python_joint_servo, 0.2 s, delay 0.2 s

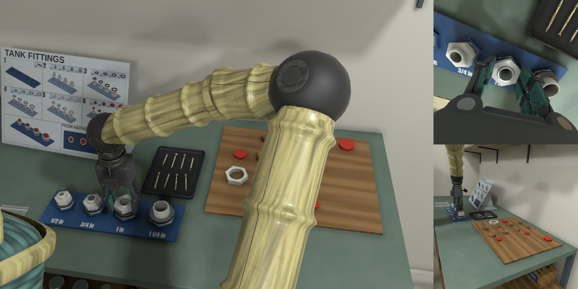R joints 131 15 55 113 -56 -58 72, 596 78 61, -1 0 -100, 6 -100 0, 49. Torso joints 508. Base. Camera -39 -262 869, 73 11 -67, 14 -99 -1
arm.servo_j([2.287, 0.254, 0.963, 1.974, -0.982, -1.021, 1.264])
arm.gripper.move(0.049)
torso.move(0.508)
base.move(0.000, 0.000, 0.000)

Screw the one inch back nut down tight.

arm.servo_j([2.422, 0.142, 0.808, 1.975, -0.798, -0.878, 2.064])
arm.gripper.move(0.044)
